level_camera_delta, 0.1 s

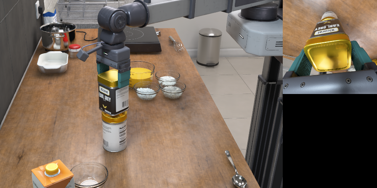R -77 491 1098, 0 100 0, -70 0 71, 81. Camera 738, 1 44 90, 100 -2 0

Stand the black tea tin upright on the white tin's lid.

R500502500500500500490
